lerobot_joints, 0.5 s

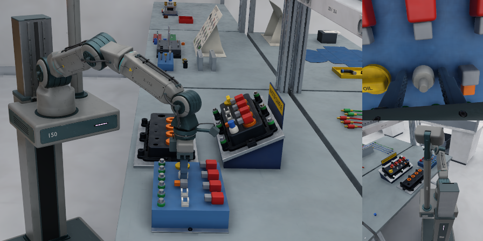R joints 0 62 23 53 -22 68 -36, 734 115 74, 0 0 -100, 82 -57 0, 44. Torso joints 556. Base. Camera 1840 -726 780, -75 56 -36, 59 81 3
{"j1.pos": 0.2, "j2.pos": 61.9, "j3.pos": 23.3, "j4.pos": 53.5, "j5.pos": -22.0, "j6.pos": 68.5, "j7.pos": -35.7, "grip.pos": 40, "t1.pos": 556.3, "forward.pos": 0.0, "left.pos": 0.0, "turn_left.pos": 0.0}

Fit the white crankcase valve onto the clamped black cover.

{"j1.pos": 0.2, "j2.pos": 61.8, "j3.pos": 23.4, "j4.pos": 53.3, "j5.pos": -22.0, "j6.pos": 68.7, "j7.pos": -35.7, "grip.pos": 15, "t1.pos": 556.3, "forward.pos": 0.0, "left.pos": 0.0, "turn_left.pos": 0.0}
